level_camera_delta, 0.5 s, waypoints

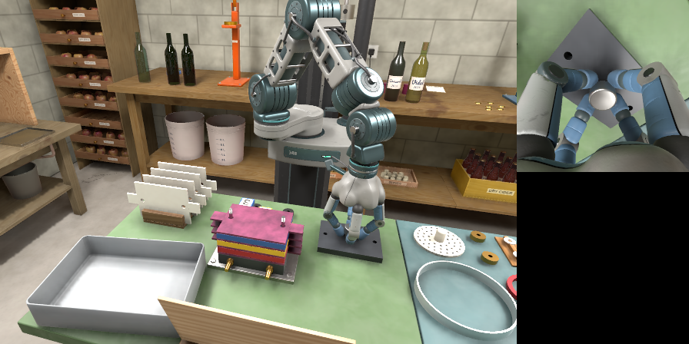R 221 475 585, 0 100 0, 97 0 -24, 24, tips 0 -22 157, 21 0 157, 0 22 157, -22 0 157. Base. Camera 510, 0 48 88, 100 -1 0

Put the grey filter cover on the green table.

R500500500500500500505t500496500i504500500m500504500r496500500 B500500499
